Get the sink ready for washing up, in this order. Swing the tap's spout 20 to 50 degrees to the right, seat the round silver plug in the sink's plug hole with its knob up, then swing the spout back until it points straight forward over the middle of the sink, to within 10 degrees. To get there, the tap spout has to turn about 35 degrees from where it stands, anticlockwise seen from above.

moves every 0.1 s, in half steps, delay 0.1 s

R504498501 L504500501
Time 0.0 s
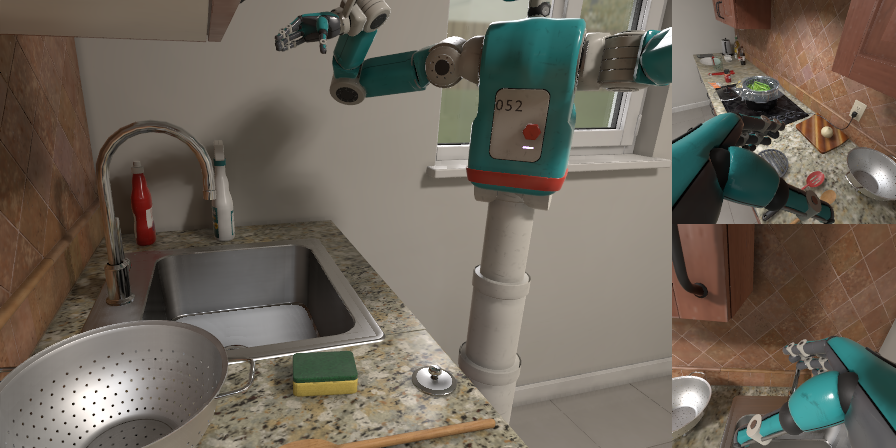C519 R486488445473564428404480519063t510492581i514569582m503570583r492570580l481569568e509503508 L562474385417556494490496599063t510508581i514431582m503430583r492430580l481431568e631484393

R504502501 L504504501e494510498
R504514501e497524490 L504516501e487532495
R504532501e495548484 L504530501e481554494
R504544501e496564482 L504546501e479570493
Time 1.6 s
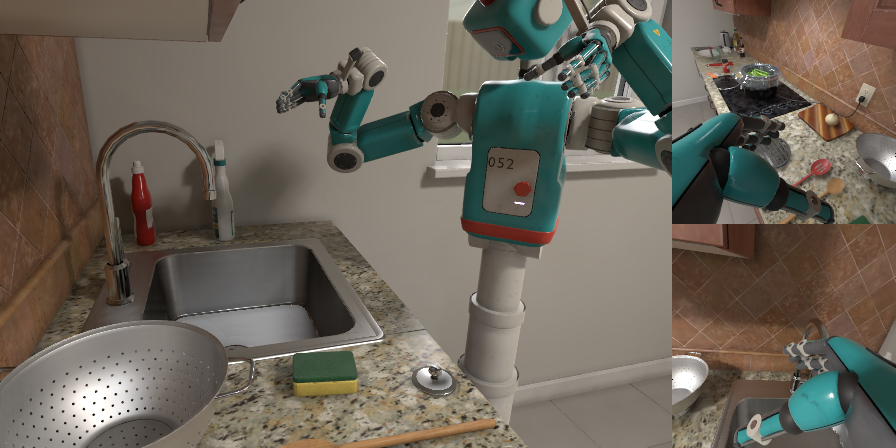C519 R486514445473564428404480519063t510492581i514569582m503570583r492570580l481569568e507538497 L562500384417556494490496599063t510508581i514431582m503430583r492430580l481431568e619520391

hold
hold
R498506506500504500500 L502500501
R490514511499510497500
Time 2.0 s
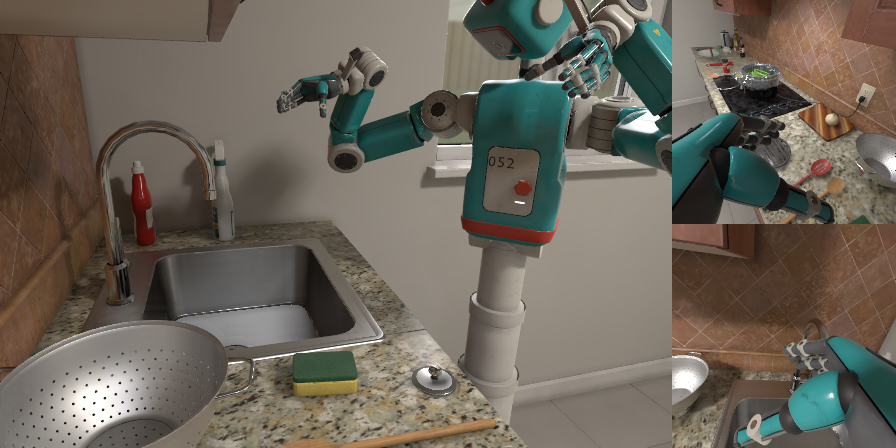C519 R486514445472564428404480519063t510492581i514569582m503570583r492570580l481569568e507539496 L562500385417556494490496599063t510508581i514431582m503430583r492430580l481431568e619520391

R480526521497520495500
R469538528497530495500
R463546534498536493500
R459550535499538491500
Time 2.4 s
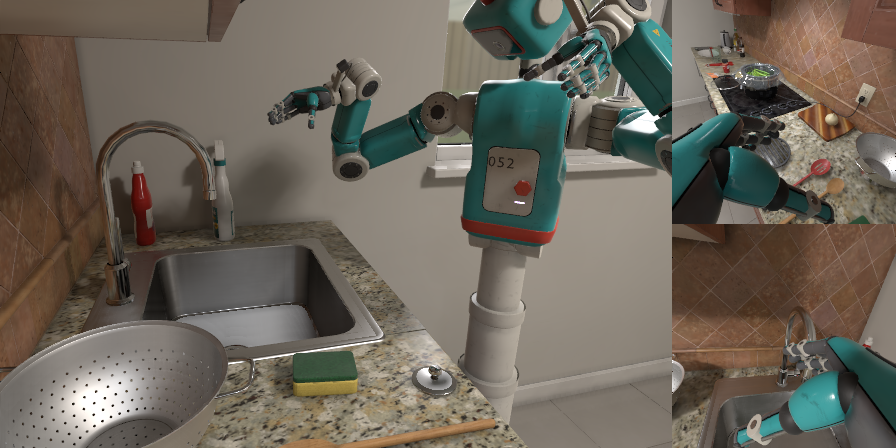C519 R480520449463564433408483535063t510492581i514569582m503570583r492570580l481569568e510543497 L562500385417556494490496599063t510508581i514431582m503430583r492430580l481431568e619520391

R458552536497538490500
R458552536496538492500
R458552536498538493500
R457552534498538493500
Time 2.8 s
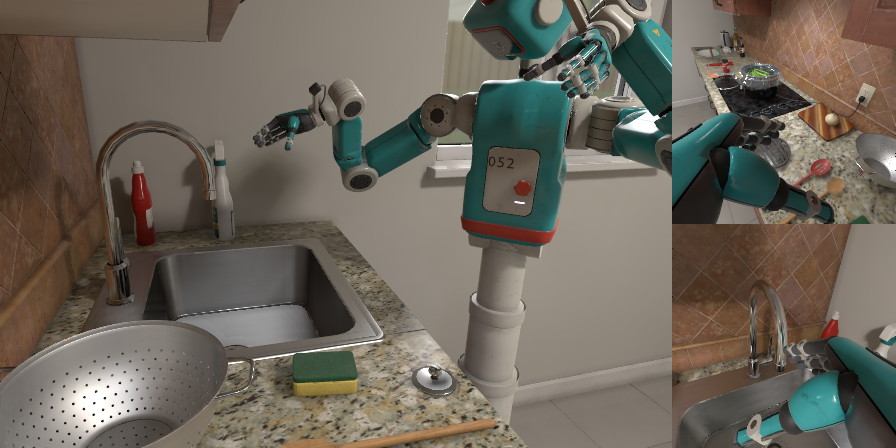C519 R470531457450565443420490559063t510492581i514569582m503570583r492570580l481569568e515550499 L562500385417556494490496599063t510508581i514431582m503430583r492430580l481431568e619520391

R456552536496538492500e506508500
R456552536497540490500e503504499
R454550535497540490500
R454548531498538493500
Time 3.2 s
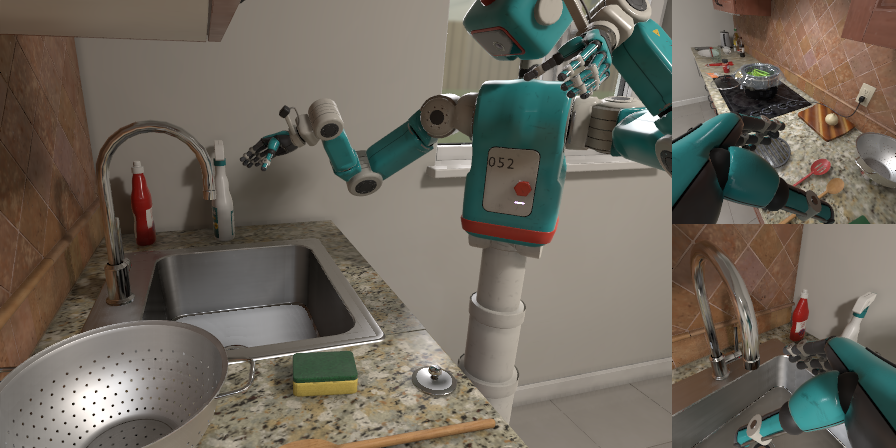C519 R460543464440568457439496579063t510492581i514569582m503570583r492570580l481569568e517553499 L562500385417556494490496599063t510508581i514431582m503430583r492430580l481431568e619520391

R448542522498532493500
R442534514497526495500
R439520500499516497500
R437508491
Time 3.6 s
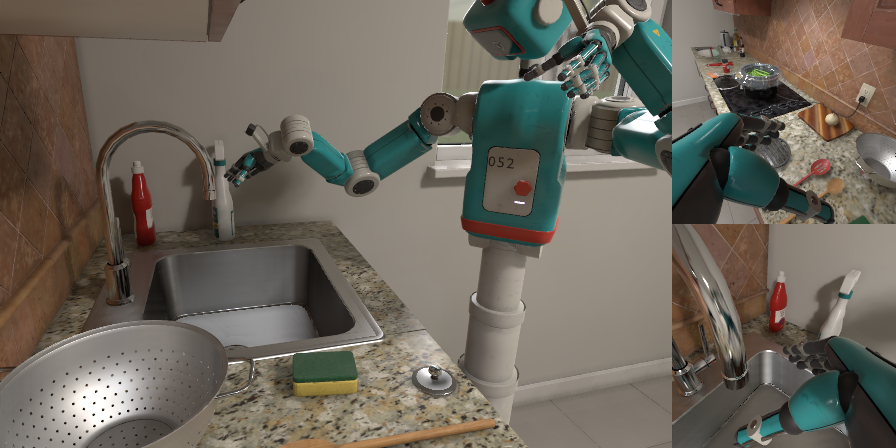C519 R448552469436570470457500590063t510492581i514569582m503570583r492570580l481569568e515552495 L562500384417556494490496599063t510508581i514431582m503430583r492430580l481431568e619520391

R442500503500502500500
R449496525
R460496550
R469498567 L505498504
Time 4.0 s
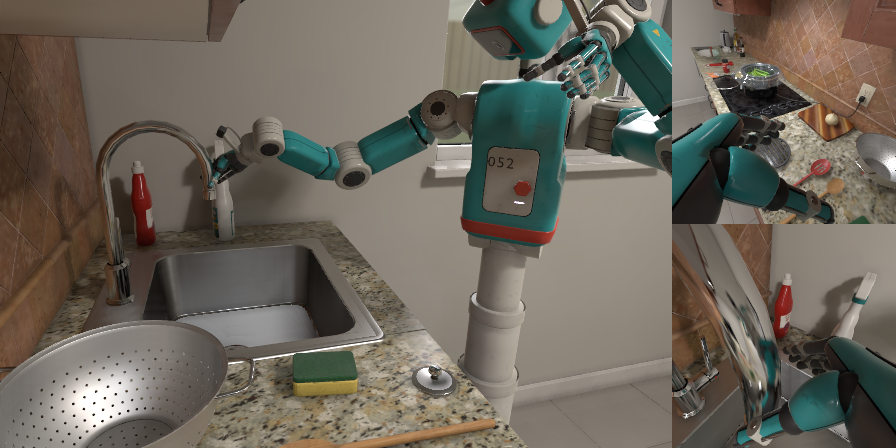C519 R435552471436571471459500591063t509491581i514569582m503570583r492570580l481569568e510546490 L562500384417556494490496599063t510508581i514431582m503430583r492430580l481431568e619520391

R469498574
R464498570
R458498562t501502501
R459498554t502502501
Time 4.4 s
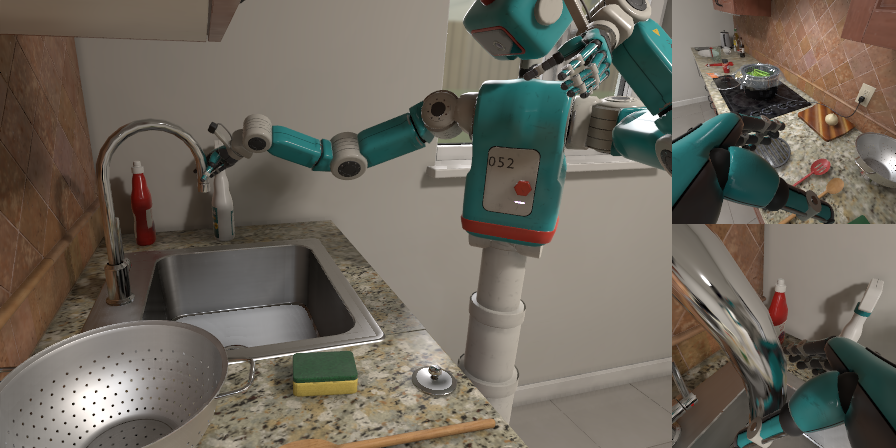C519 R427552485436571471458500591063t509491581i514569582m503570583r492570580l481569568e508542493 L562500385417556494490497599063t510508581i514431582m503430583r492430580l481431568e619520391

R467498542
R481498532
R504496520
R528494512
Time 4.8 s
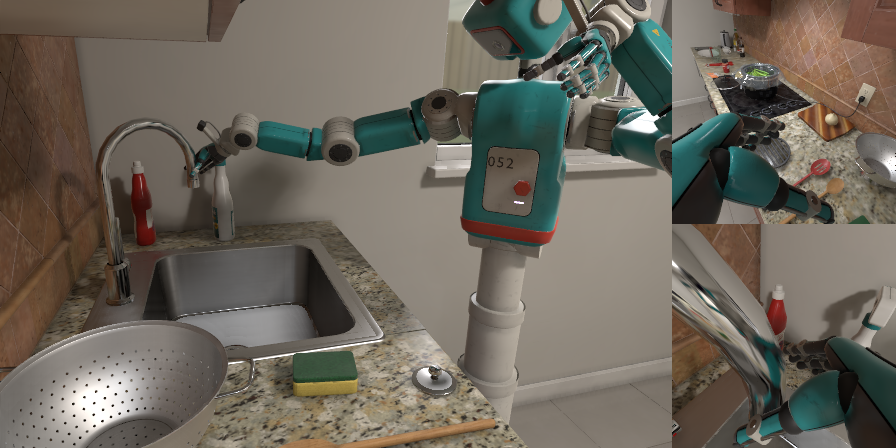C519 R420552493436571471459500591063t511492581i514569582m503570583r492570580l481569568e504533491 L562500384417556494490496599063t510508581i514431582m503430583r492430580l481431568e619520391

R553492505
R571490507500498500500t499500500
R584496497501494498500t499499500
R589506475503488499500
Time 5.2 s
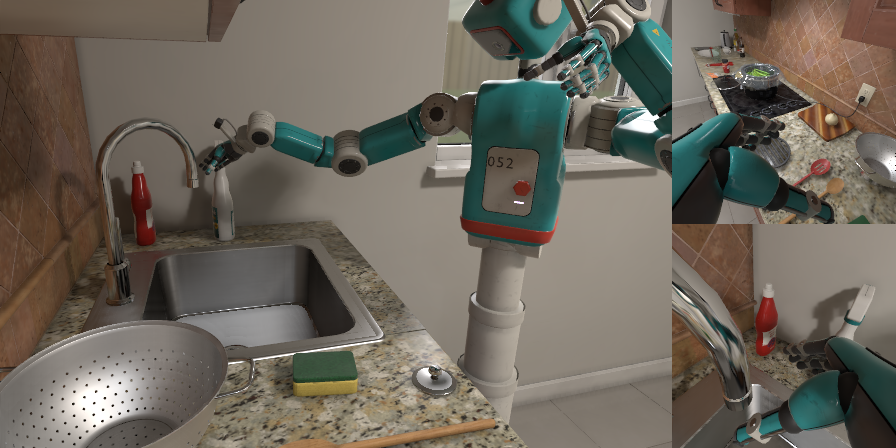C519 R431551494436571470458500591063t510493582i514569582m503570583r492570580l481569568e510541500 L562500385417556494490496599063t510508581i514431582m503430583r492430580l481431568e619520391

R589518454505484497500
R586526439505480497500
R583530431506476496500
R583530431506474496500
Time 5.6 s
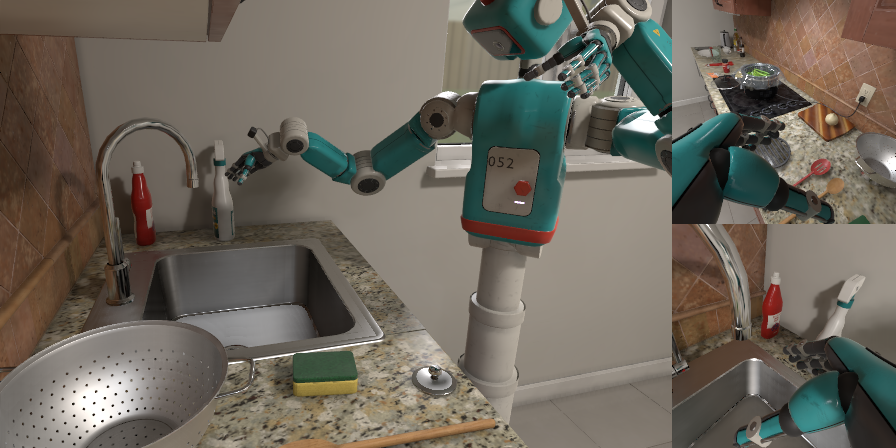C519 R448555484441573465447497585063t510492581i514569582m503570583r492570580l481569568e520553504 L562500385417556494490496599063t510508581i514431582m503430583r492430580l481431568e619520391

R583530431506476496500
R581530428506476496500e530524500
R581530428505476497500e526520498
R581530428503474497500e523518493
